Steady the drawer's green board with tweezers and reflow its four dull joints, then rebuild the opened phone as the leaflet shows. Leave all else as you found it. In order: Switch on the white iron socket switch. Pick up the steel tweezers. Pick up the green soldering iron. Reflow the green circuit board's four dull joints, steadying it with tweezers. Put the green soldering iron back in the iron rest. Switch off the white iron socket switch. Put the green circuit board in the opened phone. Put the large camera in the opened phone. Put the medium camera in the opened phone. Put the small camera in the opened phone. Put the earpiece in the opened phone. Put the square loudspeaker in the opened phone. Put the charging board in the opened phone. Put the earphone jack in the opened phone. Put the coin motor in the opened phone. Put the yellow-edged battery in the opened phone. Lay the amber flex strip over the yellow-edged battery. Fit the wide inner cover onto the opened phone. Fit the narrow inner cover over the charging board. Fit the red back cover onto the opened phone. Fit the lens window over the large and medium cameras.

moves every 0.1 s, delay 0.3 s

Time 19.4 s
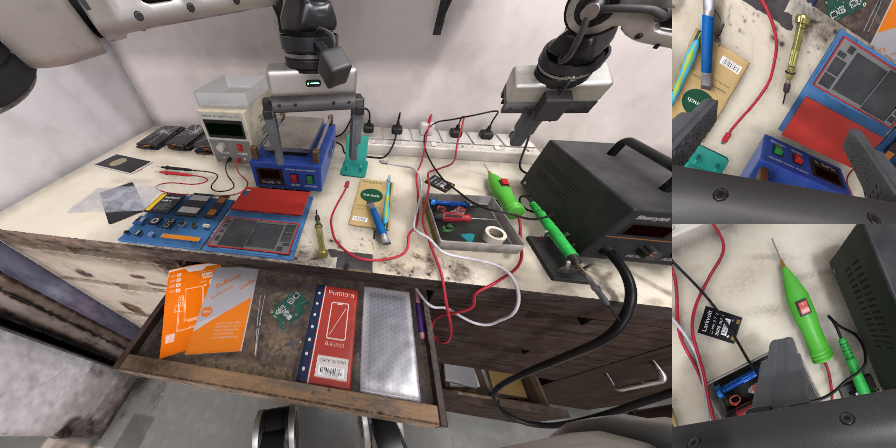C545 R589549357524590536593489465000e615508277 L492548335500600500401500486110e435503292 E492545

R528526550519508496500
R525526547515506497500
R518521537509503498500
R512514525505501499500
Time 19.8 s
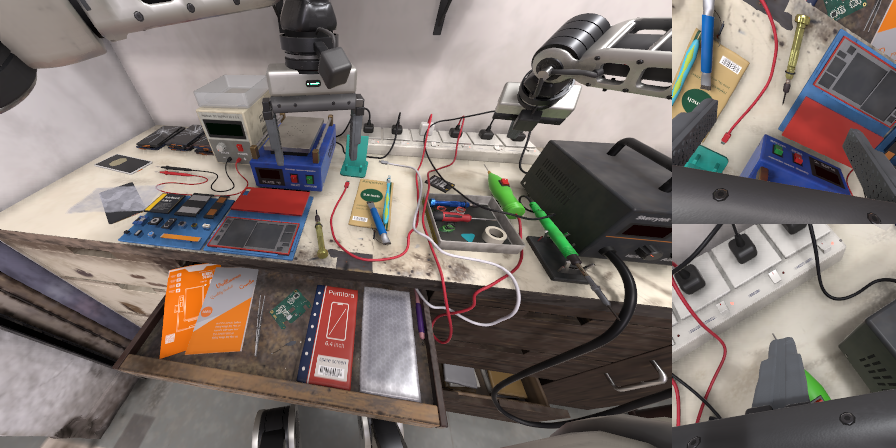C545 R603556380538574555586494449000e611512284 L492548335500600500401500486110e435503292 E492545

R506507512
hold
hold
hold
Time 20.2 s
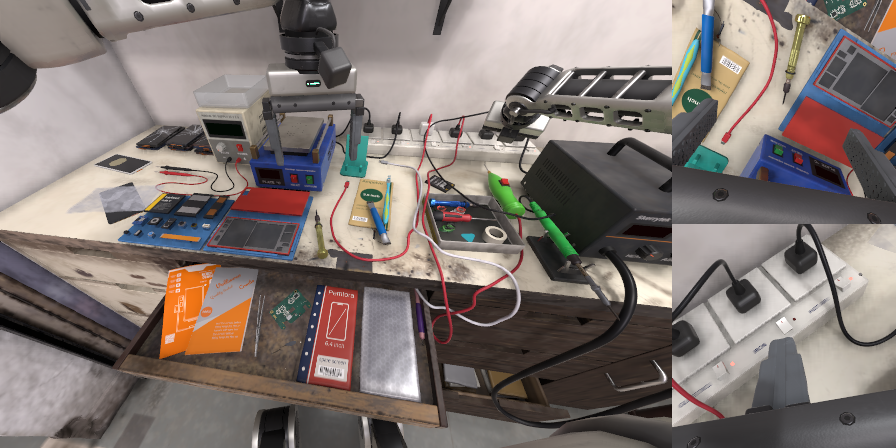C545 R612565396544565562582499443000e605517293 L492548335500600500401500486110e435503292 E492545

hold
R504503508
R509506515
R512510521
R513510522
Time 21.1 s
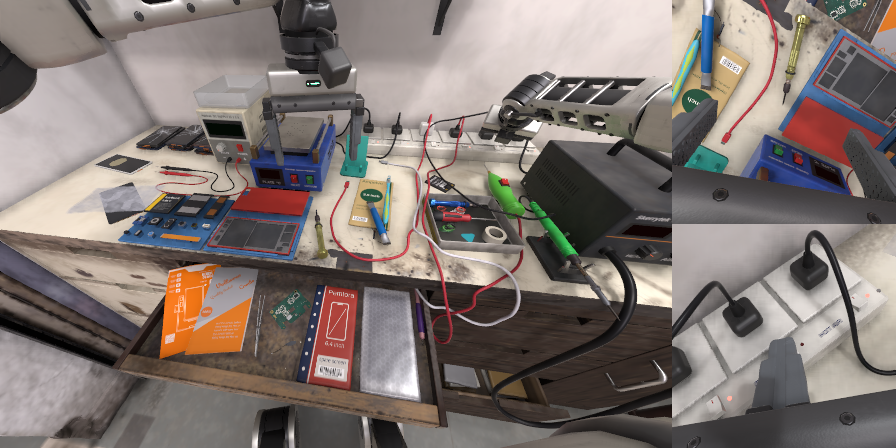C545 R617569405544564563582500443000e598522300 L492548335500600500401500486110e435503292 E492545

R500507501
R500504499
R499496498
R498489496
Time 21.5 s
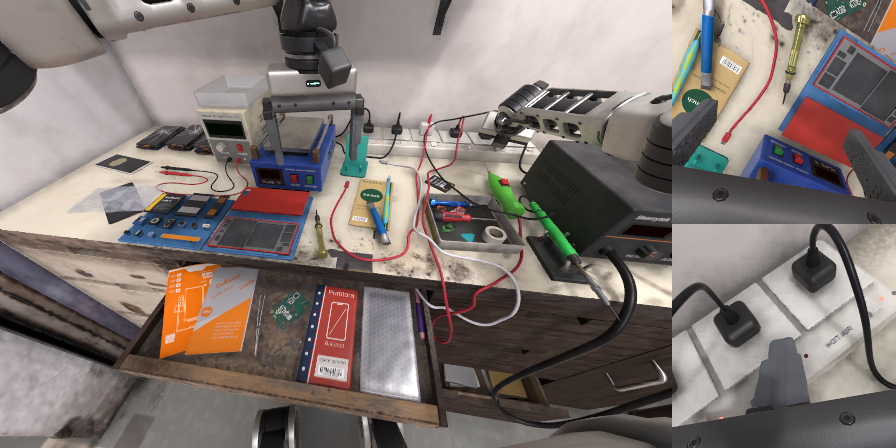C545 R619574408544564563582500443000e594526303 L492548335500600500401500486110e435503292 E492545

R492483487 L500500500
R487484478
R486487476
R488490479
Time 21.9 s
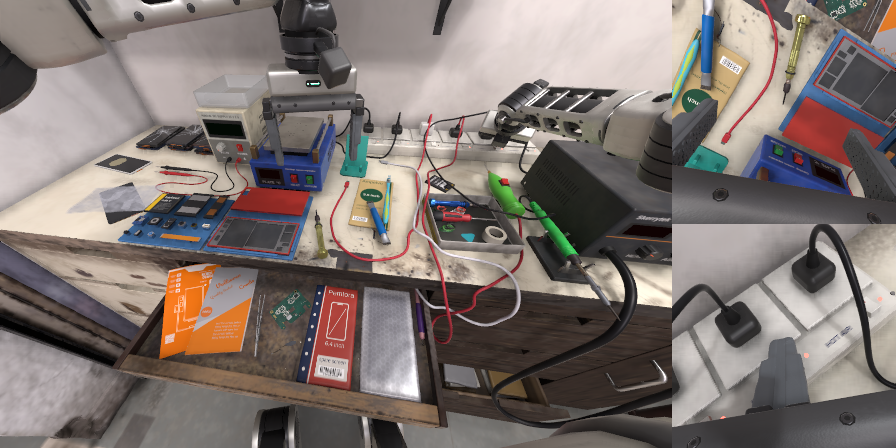C545 R618572408544564563582500443000e595525302 L492548335500600500401500486110e435503292 E492545

R492494488
R497498496
hold
hold
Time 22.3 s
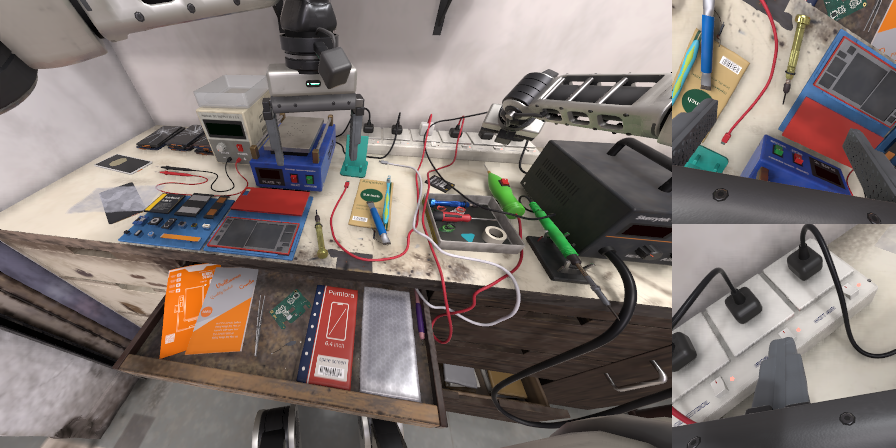C545 R613567399544564563582500443000e604519294 L492548335500600500401500486110e435503292 E492545

R497497494497497498534
R493493488492493496500
R489489482483485490500
R487488479475478485500
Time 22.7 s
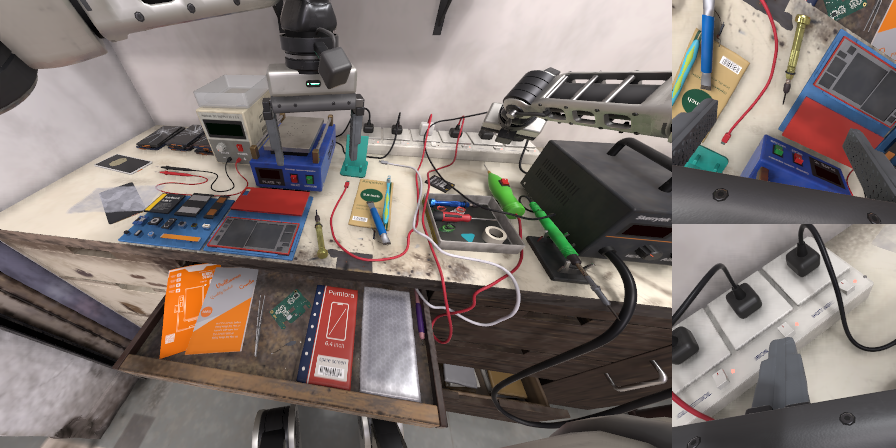C545 R612566397544564563582499443000e604518294 L492548335500600500401500486110e435503292 E492545

R487488478470473482500
R487488477467470482500
R487488477466467484500
R488488478467466486500
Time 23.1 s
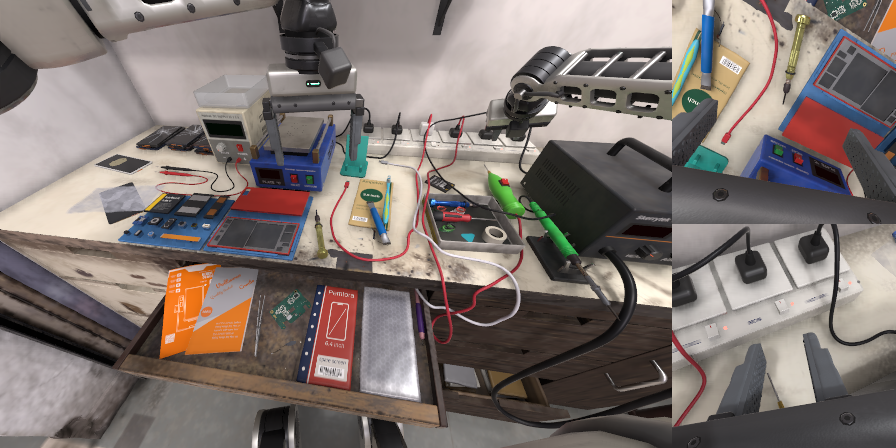C545 R607561389541574554591472469034e606514291 L492548335500600500401500486110e435503292 E492545

R487488478468465488500
R488488477468464490500
R489489476468463492500e489488504
R492491475468462495500
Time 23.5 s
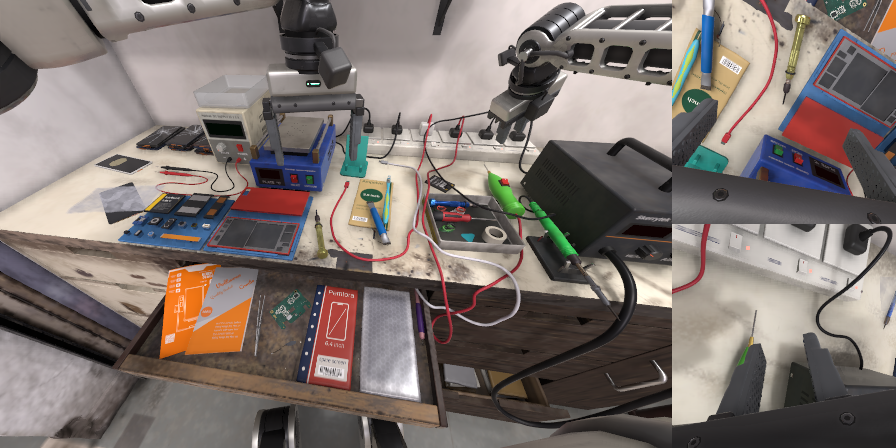C545 R602556379538586534580451534034e603509292 L492548335500600500401500486110e435503292 E492545

R495495473469461498500
R498499471470461501500
R500500470470461503500
R501500470471461505500
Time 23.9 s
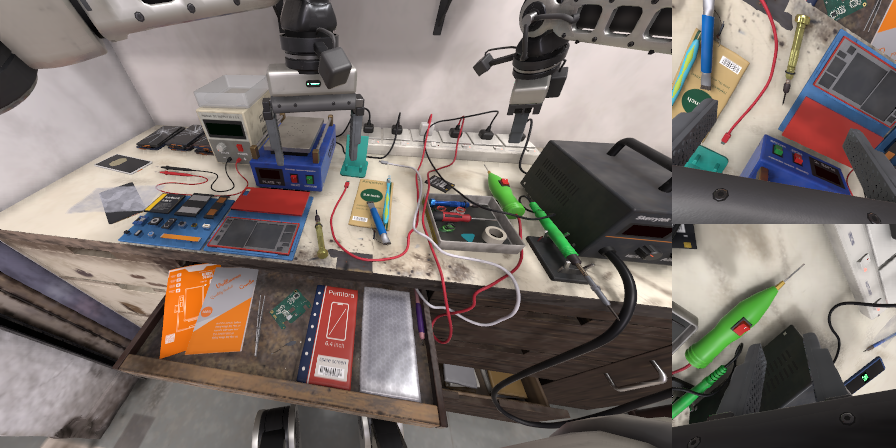C545 R598552369535593511541474588034e599505293 L492548335500600500401500486110e435503292 E492545

R501500470472461508500
R501500470472461510500
R501500470472461512500
R501502471472461514500e501500499
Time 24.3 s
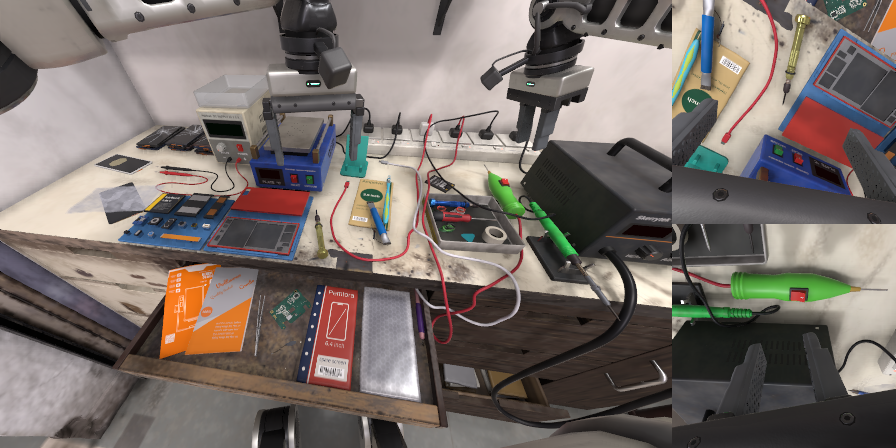C545 R598552356530595489484517597034e600505293 L492548335500600500401500486110e435503292 E492545

R501507473473462517500e498496500
R502512475475464519500e498495499
R504520475479471517500e505503496
R504526474485479513500e512509493
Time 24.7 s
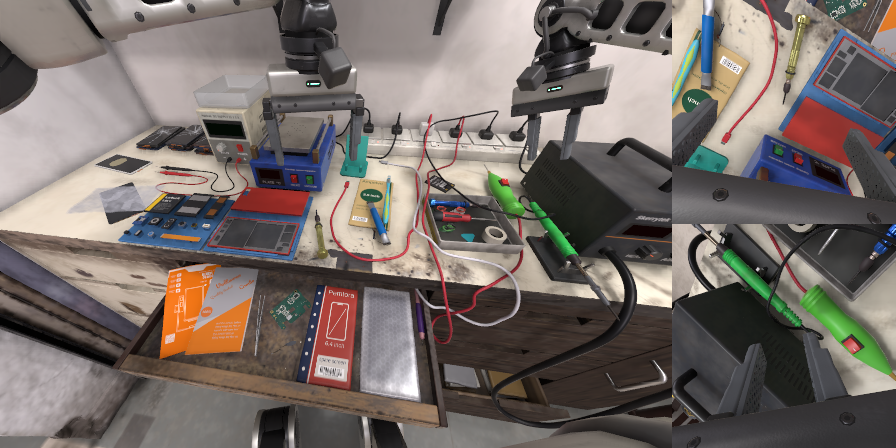C545 R598552343525591466430541558034e602506292 L492548335500600500401500486110e435503292 E492545

R504526476491488507500
R503521482497495503500
R502512491
hold
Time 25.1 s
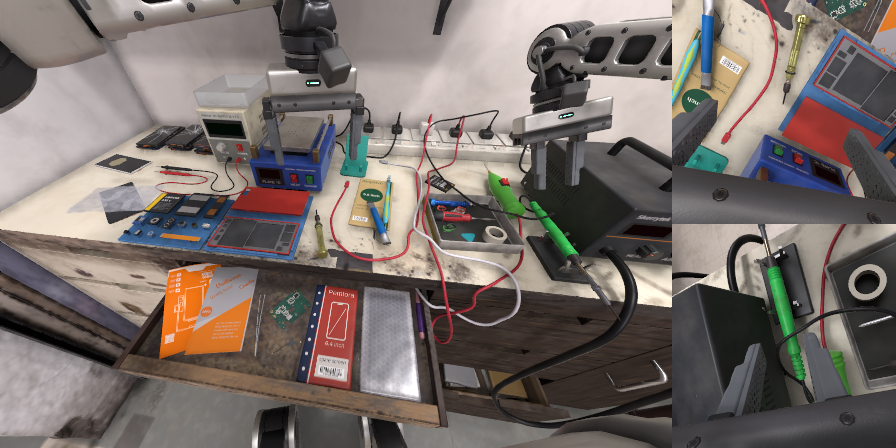C545 R599561332522584450407533515034e604506290 L492548335500600500401500486110e435503292 E492545

R500500500
hold
hold
hold
L500500501501500499500
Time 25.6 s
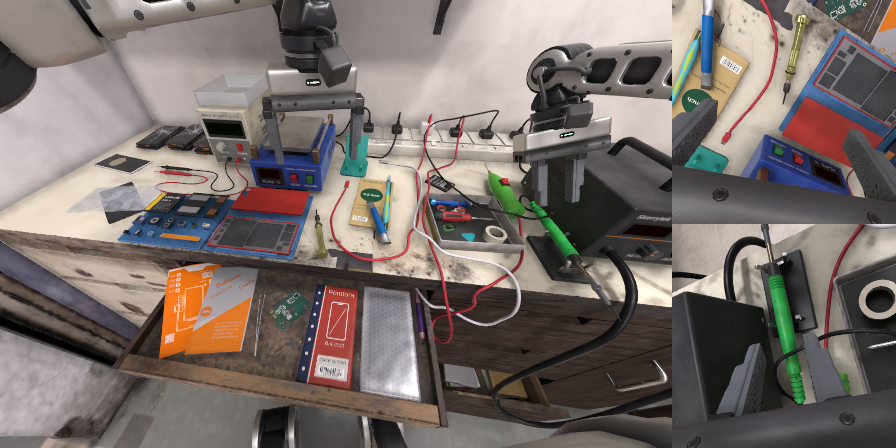C545 R600565328522584450406532513034e608509287 L492548335500600500401500486110e435503292 E492545

L500501502502499498500
L499501502503499497500
L499500502503499496500
L499500503504499494500
L500500504505498493500
L500499504506498492500
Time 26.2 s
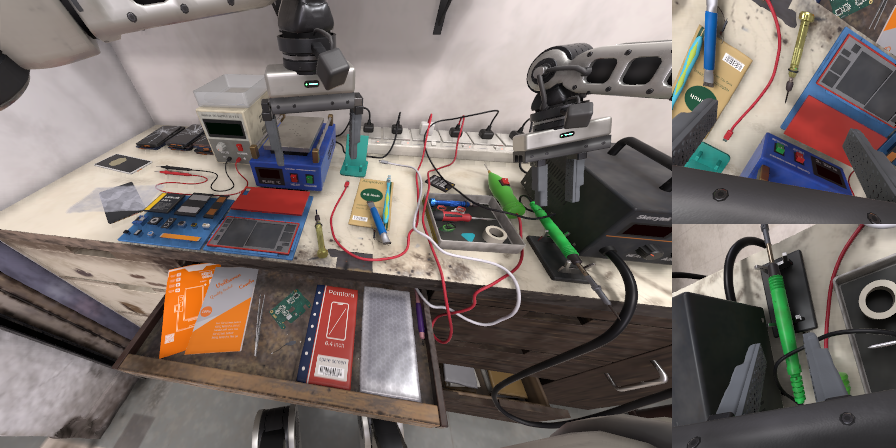C545 R600565328522584450406532513034e608509287 L492548336502600503401503485110e433503292 E492545

L500497504508498491500
L500496504509498489500e476508496
L500494503509497488500e474511495
L499492503510497487500
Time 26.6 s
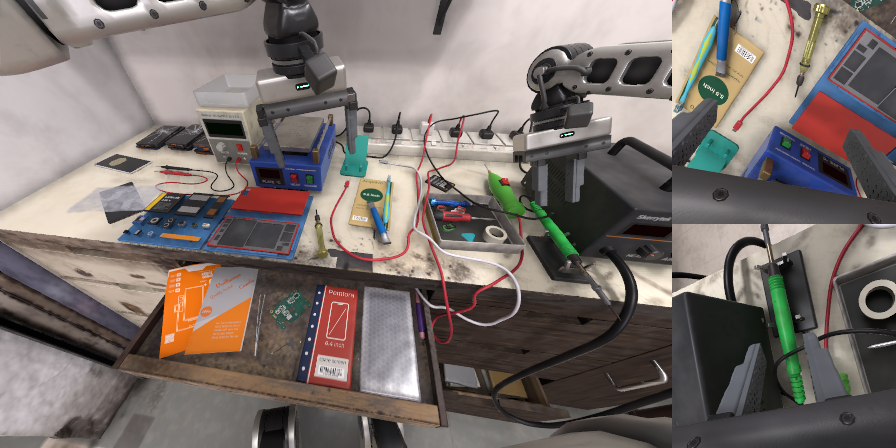C545 R600565328522584450406532513034e608509287 L492548337512599510402514483110e427504291 E492545

L499488505513498486500
L498484507517499485500
L497479512522500485500
L496473517526502488500e473514487
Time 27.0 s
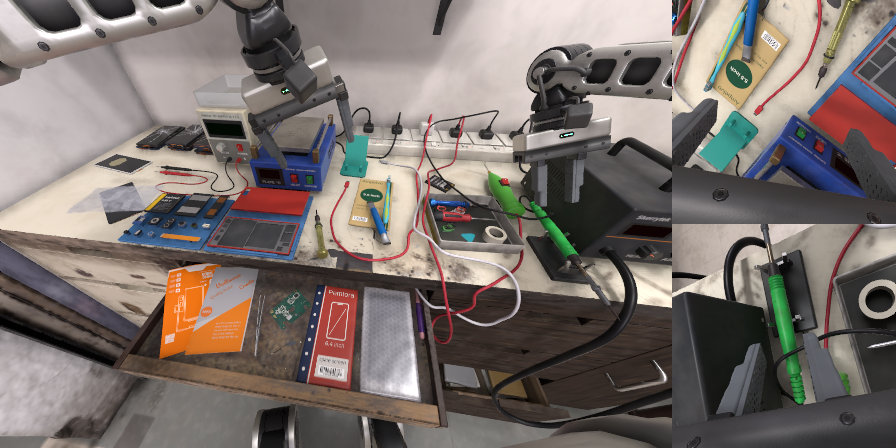C545 R600566328522584450406532513034e608509287 L492545339528593525407533483110e416508288 E492545

L495472520529503493500e480514490
L495471522530504497500e485511492
L495470523531504501500e490509495
L495469522531504504500
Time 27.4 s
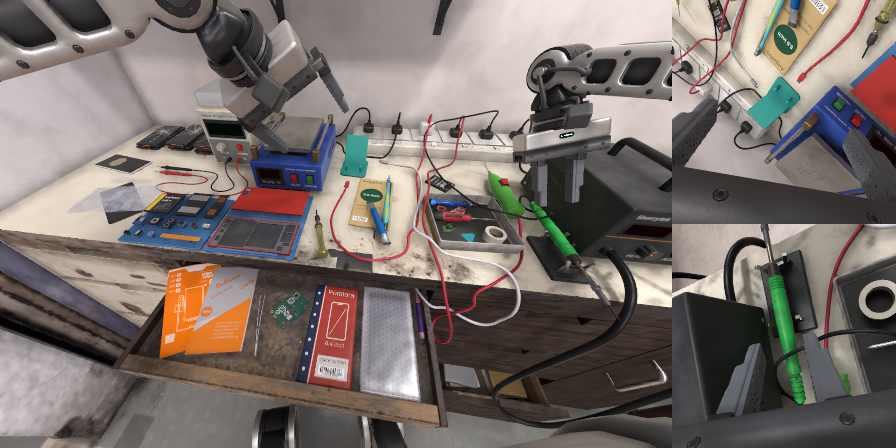C545 R600566328522584450406532513034e608509287 L490536344546573551416555497110e403512283 E492545

L496468520532504507500
L497466517533505509500
L498466513533504511500
L499466508533504512500
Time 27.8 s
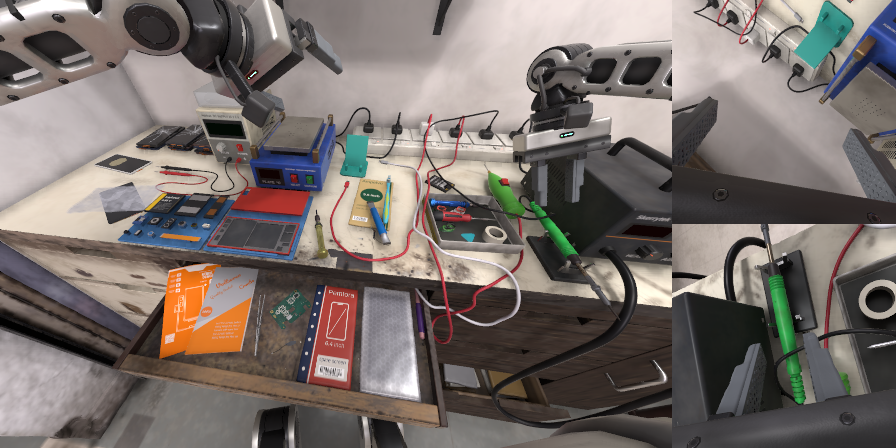C545 R600566328522584450406532513034e608509287 L488523354550544575417549527110e398516280 E492545

L502466502534505513500
L506467495535506514500e497508499
L511469487535507515500e498505499
L518472477534510516500e498505499
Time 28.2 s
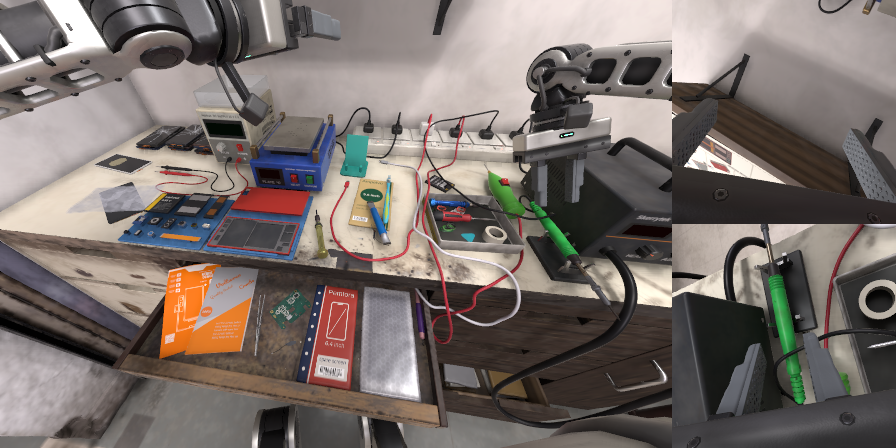C545 R600566328522584450406532513034e608509287 L487509359551512585414515549110e397519280 E492545

L524477467534513517500e497504498
L531485454533518518500e497504498
L537497441531524520500e496502497
L536511434527527522500
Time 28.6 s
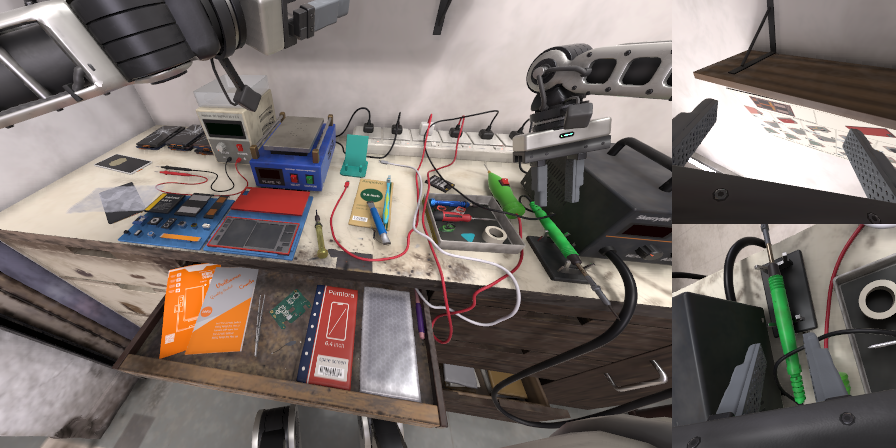C545 R600566328522584450406532513034e608509287 L492495354562482576423469555110e396521279 E492545

L531525432521527525500
L523535434517526526500e496496496
L514544439514524527500e497498497
L504551447511521529500e497499497
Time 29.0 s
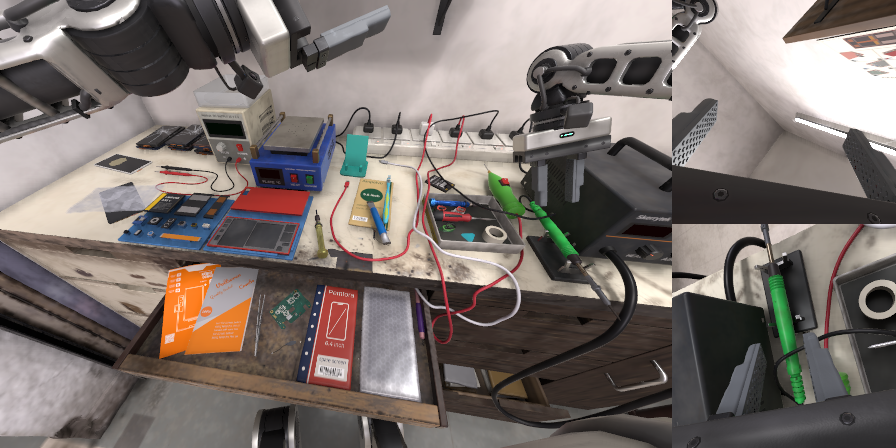C545 R600565328522584450406532513034e608509287 L507493330588477541457425550110e394522278 E492545

L495553454510519530500e497495496
L487554462509516531500e498495497
L479554471509513531500e498496497
L473551479509510531500e497496497
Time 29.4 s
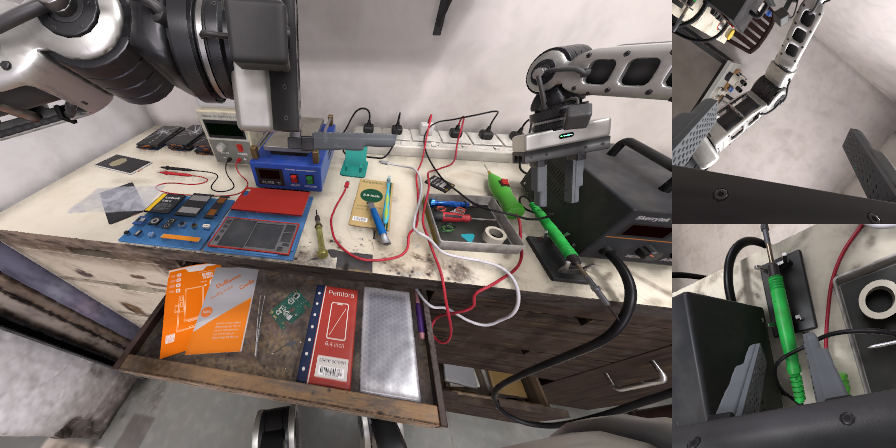C545 R600566328522584450406532513034e608509287 L514512304599511505508408538110e393520276 E492545

L468548486509507530500e499495497
L464542493509504529500e498494496
L462537498509502528500e498496497
L461530502509501527500e500497499
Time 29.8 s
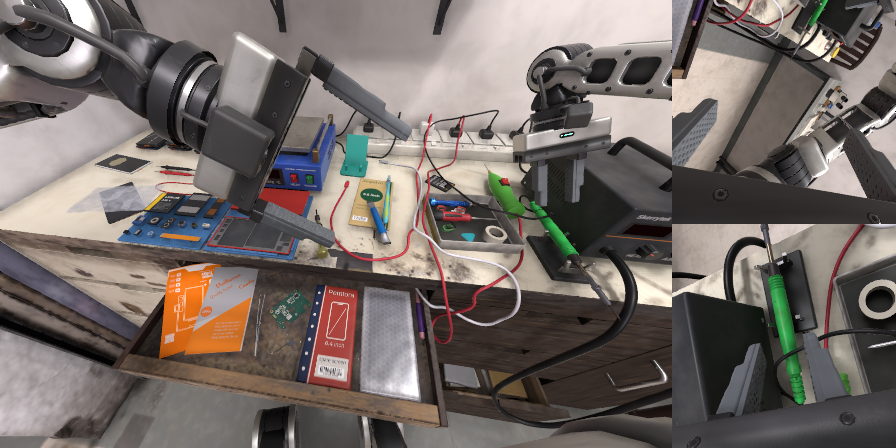C545 R600565328522584450406532513034e608509287 L505534291584554491555419520110e392518274 E492545

L461525505509499525500e499497498
L462519508509498523500e499496498
L464514509509497521500e499496498
L466509508508496519500e499497498
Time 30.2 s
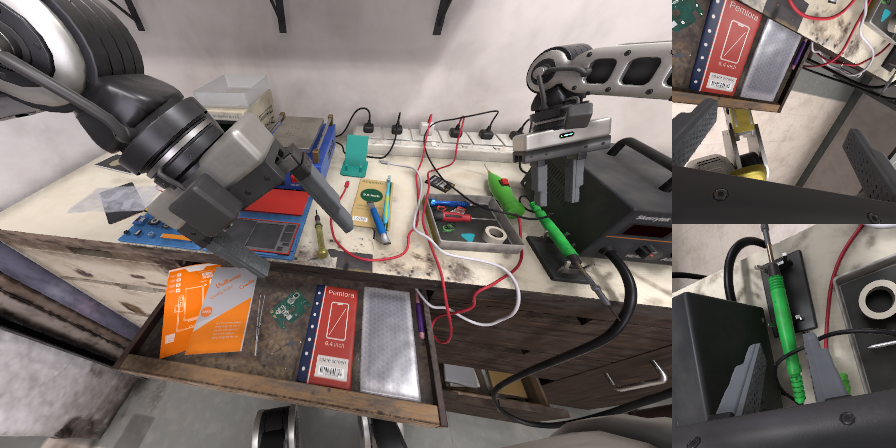C545 R600566328522584450406532513034e608509287 L489551289554584498584446508110e391517273 E492545

L469506508507496517500e500498499
L472503508507496515500e500498499
L476502507506496513500e500499500
L479500506506496511500e500497499
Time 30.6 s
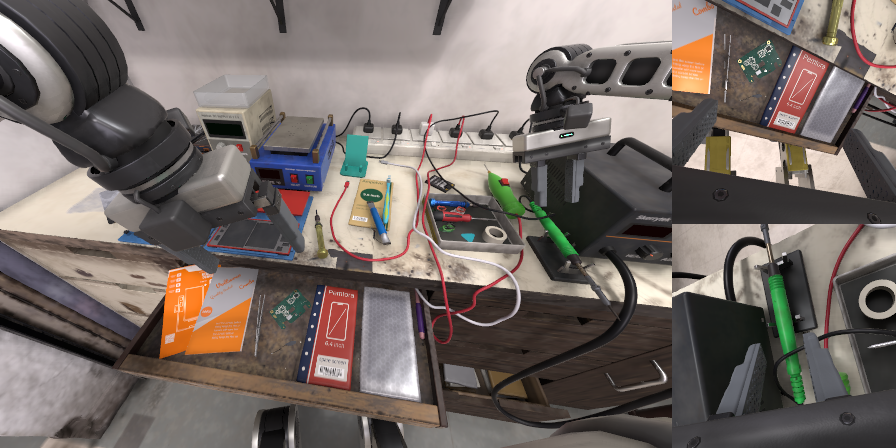C545 R600566328522584450406532513034e608509287 L473557293525596511596474506110e390516272 E492545

L483499505505497509500e501498500
L487499504504498507500
L491499502502498505500
L494499501501499503500
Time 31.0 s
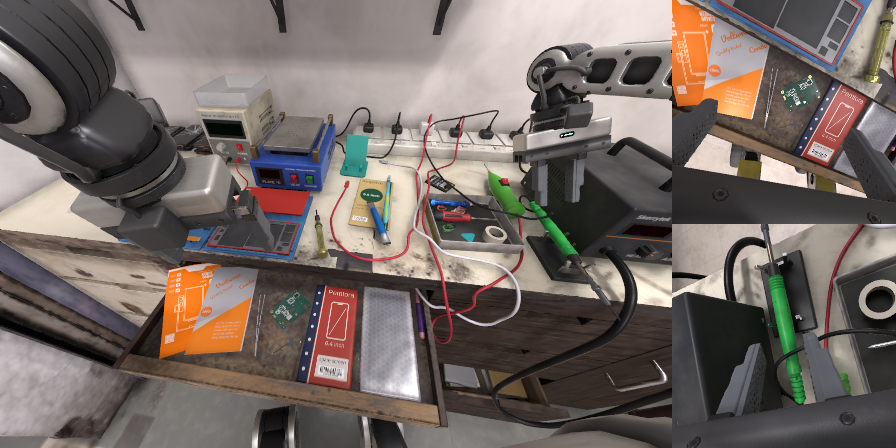C545 R600566328522584450406532513034e608509287 L463558296505598521599493511110e389515271 E492545

hold
hold
L500500500
hold
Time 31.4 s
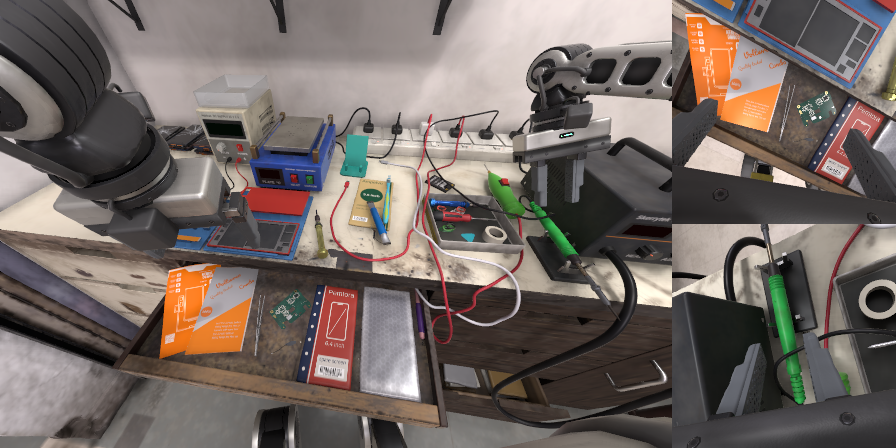C545 R600566328522584450406532513034e608509287 L458558297497597525599500513110e389514271 E492545

L500500500500500500460
L502507498500500500460
L506517494500500500460
L510533490501500500460
L513547488
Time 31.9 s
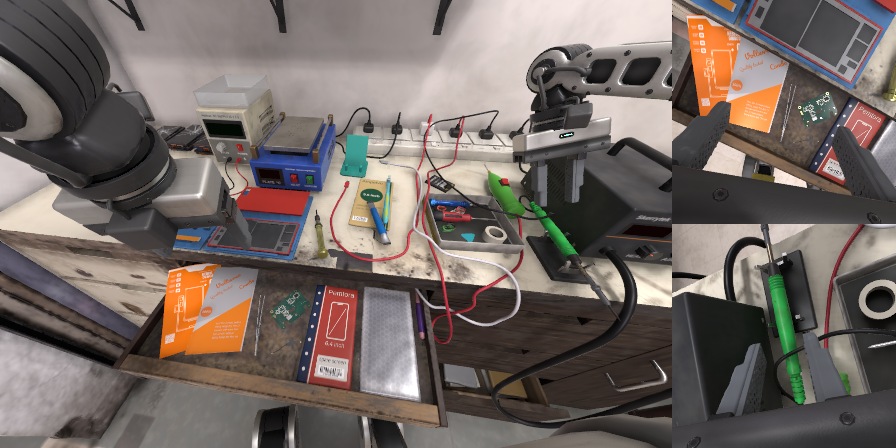C545 R600566328522584450406532513034e608509287 L458558297497597525599500513075e389514271 E492545

L512556490
L508558495
L504549499
L501535501
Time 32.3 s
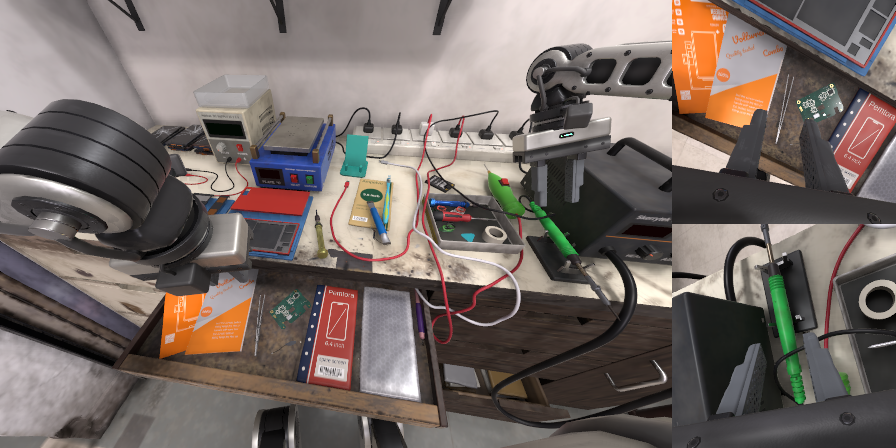C545 R600566328522584450406532513034e608509287 L463574293496596526599500513030e392520275 E492545

L500520501
hold
hold
hold
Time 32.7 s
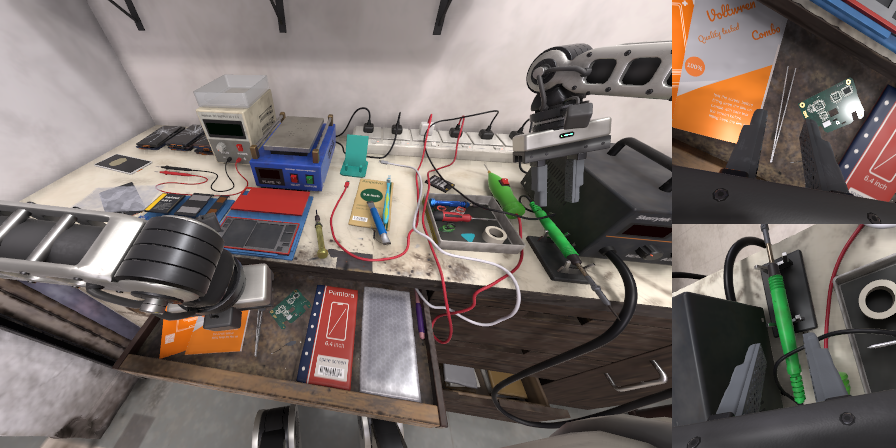C545 R600566328522584450406532513034e608509287 L464593292496596526599500513030e394533278 E492545

hold
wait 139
L500507501500499500484e501501501
L500514501e501505501
L500519502e500510500
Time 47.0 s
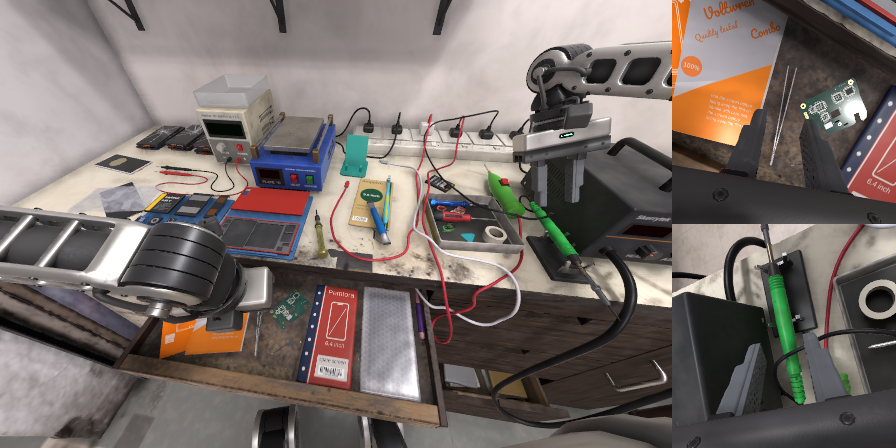C545 R600566328522584450406532513034e608509287 L464594292496596526599500513030e394534278 E492545

L500521502e501511500
L500519501
L500514500
L501509500
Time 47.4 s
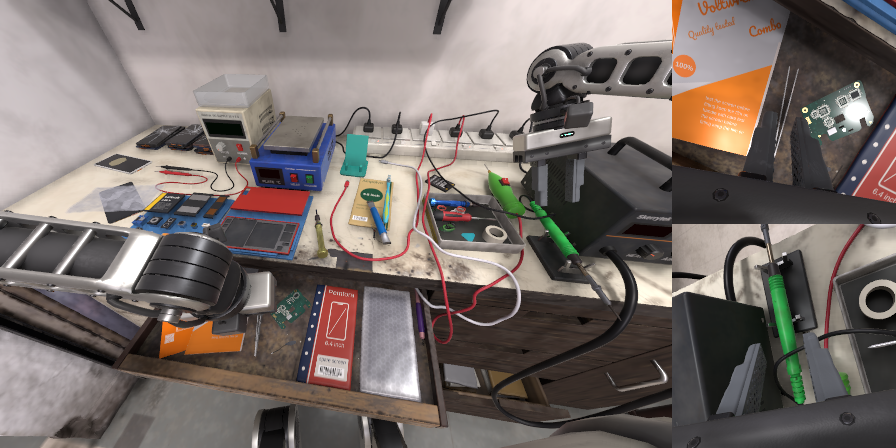C545 R600566328522584450406532513034e608509287 L464599293496596526599500514014e394536278 E492545

L501506499
L500503500
hold
L499500500499500500500
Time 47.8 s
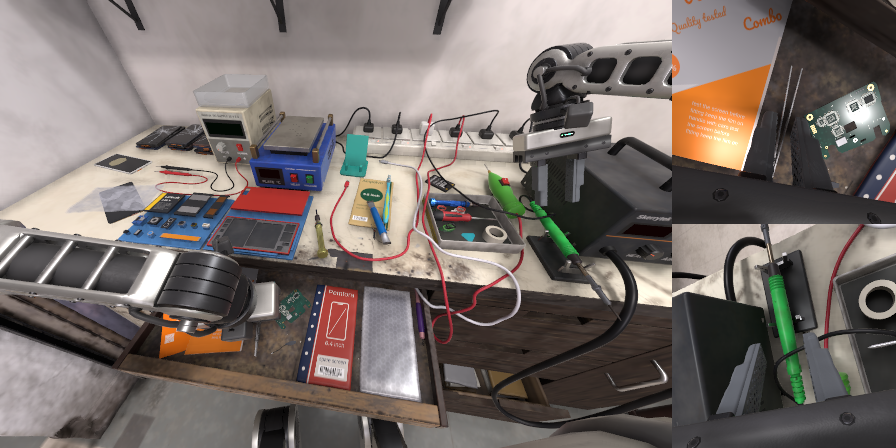C545 R600565328522584450406532513034e608509287 L464605293496596526599500514014e395540279 E492545

L500500500499500500486
hold
hold
hold
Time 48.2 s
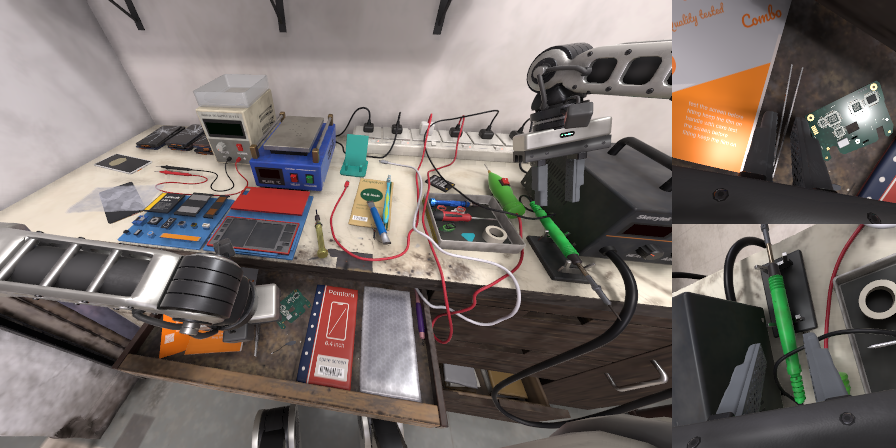C545 R600565328522584450406532513034e608509287 L464606293496597526599500514014e395540278 E492545

hold
hold
hold
hold
